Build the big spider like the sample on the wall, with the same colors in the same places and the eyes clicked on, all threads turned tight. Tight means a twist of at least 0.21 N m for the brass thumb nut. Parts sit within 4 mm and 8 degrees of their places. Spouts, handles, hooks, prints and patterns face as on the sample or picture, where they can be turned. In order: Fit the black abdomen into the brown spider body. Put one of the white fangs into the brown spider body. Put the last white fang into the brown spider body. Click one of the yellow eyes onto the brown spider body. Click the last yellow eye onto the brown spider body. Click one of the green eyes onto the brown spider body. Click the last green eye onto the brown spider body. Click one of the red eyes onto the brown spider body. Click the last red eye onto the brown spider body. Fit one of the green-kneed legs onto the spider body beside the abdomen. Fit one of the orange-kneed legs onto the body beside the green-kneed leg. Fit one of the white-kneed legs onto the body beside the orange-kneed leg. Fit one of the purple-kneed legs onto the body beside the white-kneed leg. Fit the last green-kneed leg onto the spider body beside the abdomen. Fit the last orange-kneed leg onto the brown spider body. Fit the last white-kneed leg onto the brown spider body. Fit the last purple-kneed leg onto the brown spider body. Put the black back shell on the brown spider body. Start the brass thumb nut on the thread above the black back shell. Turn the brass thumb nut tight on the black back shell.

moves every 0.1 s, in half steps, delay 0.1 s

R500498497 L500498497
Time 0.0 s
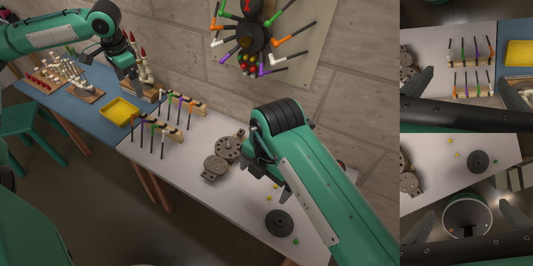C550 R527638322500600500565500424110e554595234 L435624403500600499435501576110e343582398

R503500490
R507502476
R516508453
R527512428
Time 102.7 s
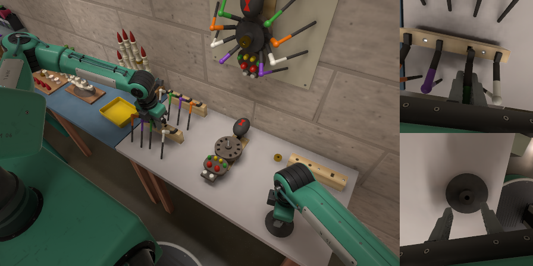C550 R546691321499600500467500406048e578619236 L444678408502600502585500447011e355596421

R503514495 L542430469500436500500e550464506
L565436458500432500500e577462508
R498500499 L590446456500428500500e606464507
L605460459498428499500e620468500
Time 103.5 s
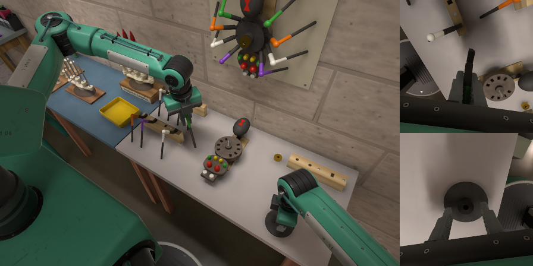C550 R547694320500600500467500406048e578619234 L478659393498600502590501544011e390584421

L592524464500438497500e603510475
L607534480500446497500e610524470
L618540496501454498500e612536464
L620540507501462498500e609540457
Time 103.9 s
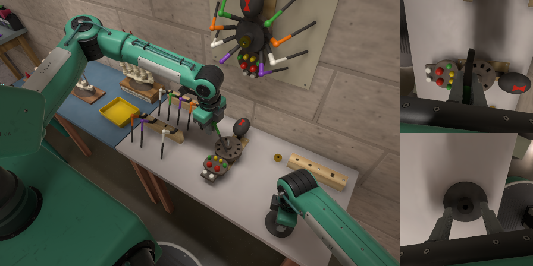C550 R547694320500600500467500406048e578619234 L499665386497600502562501578011e412586415

L616540516500458497500e602544453
L609540519500448497500e597544446
L586536517501438498500
L561530514502432497500
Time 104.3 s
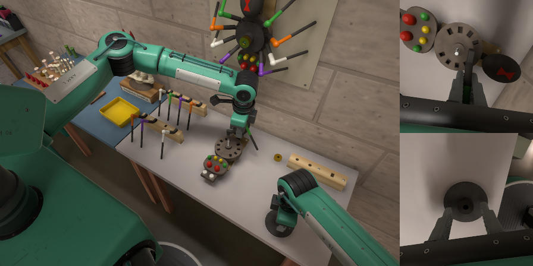C550 R547694320500600500467500406048e578619234 L524674389496600500532501595011e434594405

L535524510502432497500
L515520506501436498500
L505514503501454498500e511512491
L500510500501474498500e509508494
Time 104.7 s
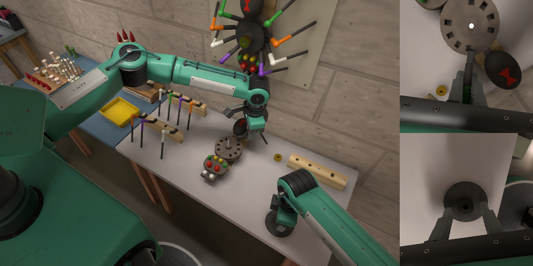C550 R547694320500600500467500406048e578619234 L531680391497600500484500599011e443600399

L497504500500490500500e506502495
hold
L497498500
hold
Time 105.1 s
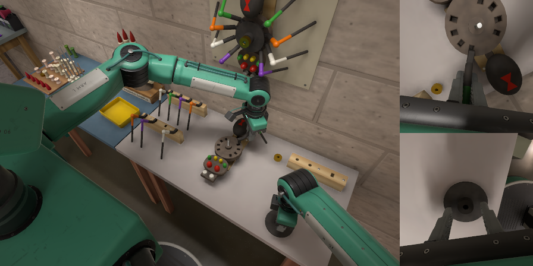C550 R547694320500600500467500406048e578619234 L531681391497600500477500597011e443600399

hold
hold
R497498500
R496496502
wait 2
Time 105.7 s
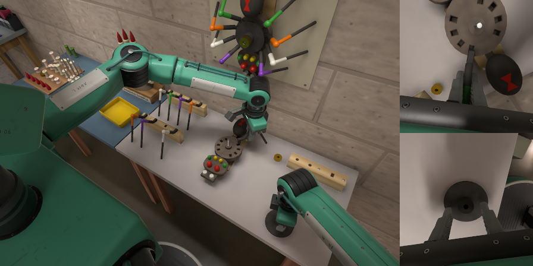C550 R547694320500600500467500406048e578619235 L531681391497600500478500597011e443600399

hold
L496500499
L492504501
L492506501
L494504501
L497504500
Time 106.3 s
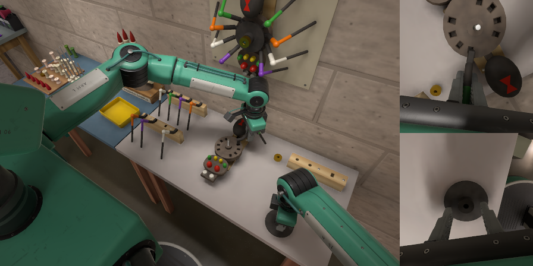C550 R547694320500600500467500406048e578619235 L531682391497600500477500597011e443600399

L497506500
L498508499
L498508499
L498510499
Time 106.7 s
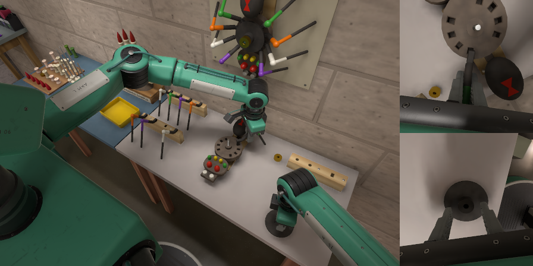C550 R547694320500600500467500406048e578619235 L531684391497600499478500597011e443602399

L497510500
L497510500
L497510500
L497510500
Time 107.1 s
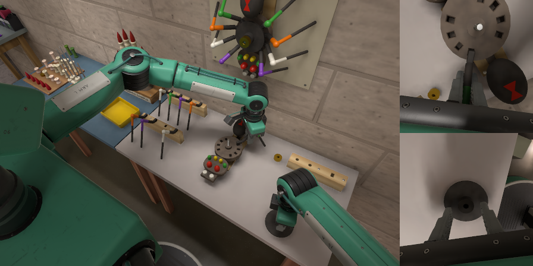C550 R547694320500600500467500406048e578619235 L531686391497600499477500597011e443603399

L497510500
hold
hold
L497498500500500500500
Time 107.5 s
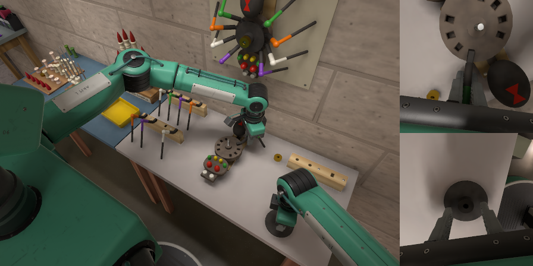C550 R546694320500600500467500406048e578619235 L531688391496600499477500597011e444604399

hold
hold
hold
hold
L497498500500500500510
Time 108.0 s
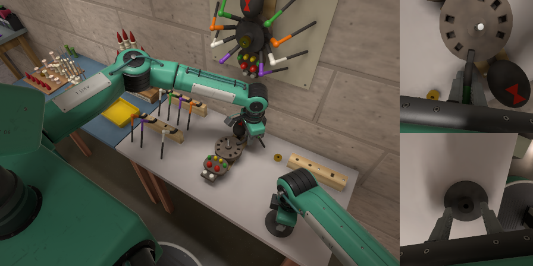C550 R547694320500600500467500406048e578619235 L531688391496600499477500597011e443605399

hold
hold
hold
L498492499501500498500
L497480498
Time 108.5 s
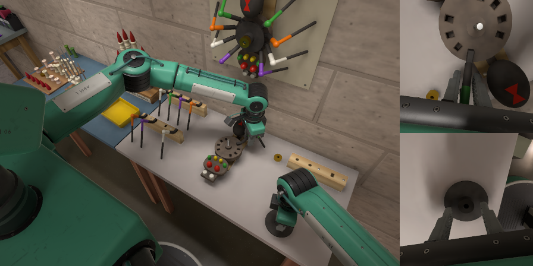C550 R547694320500600500467500406048e578619235 L531688391496600499477500597021e443605399

L497464498501502498500
L494454498500506500500
L479454495500516500500
L455460488500532500500e465466524
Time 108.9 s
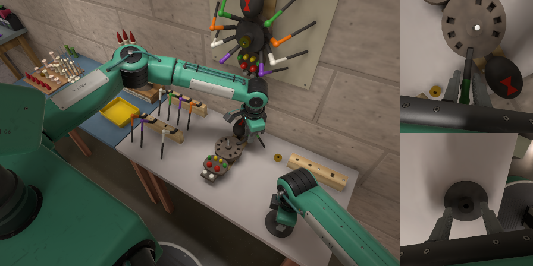C550 R547694320500600500467500406048e578619235 L530681391497600500479500598021e442601400

L423466480500542500509
L394472476500546500500
L379476477500544500500
L372480483500542500500e403470546
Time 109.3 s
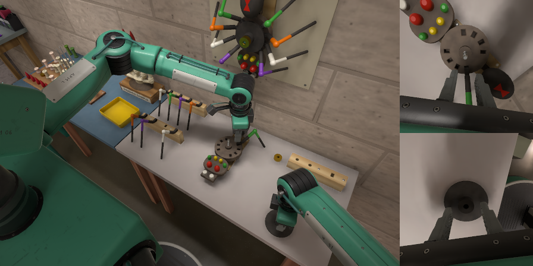C550 R547694320500600500467500406048e578619235 L516674387497600501507499600030e430593408

L373480496499546502500e397472542
L373478513499556502500e390478537
L381478536499562502500e386486532
L393478554500568503500e389492524
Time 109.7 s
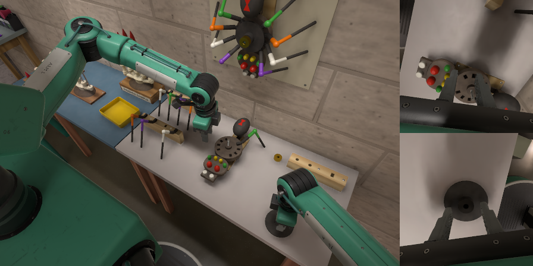C550 R547694320500600500467500406048e578619235 L489670387498600502541499591030e407587417

L401480567500570503500e386500519
L405482575500570503500e386504512
L402486575500572503500e383506505
L394492569502572501500e379508497
